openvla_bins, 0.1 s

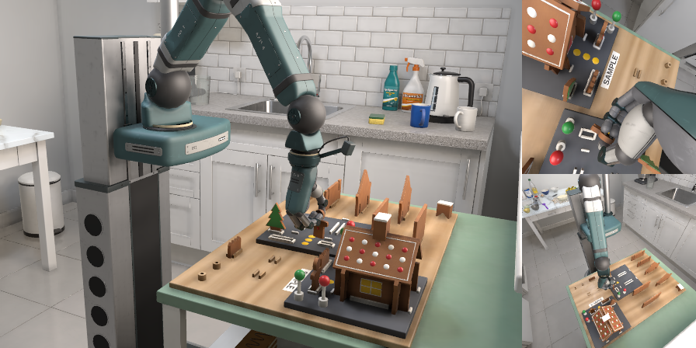R 118 106 1111, 42 67 61, -61 71 -35, 1, tips 8 19 116, 19 35 106, 5 36 102. Base. Camera 489, 2 -96 -28

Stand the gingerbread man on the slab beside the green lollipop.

132 130 132 128 118 125 0 128 128 128 128 128 128 128 128 128 128 128 128
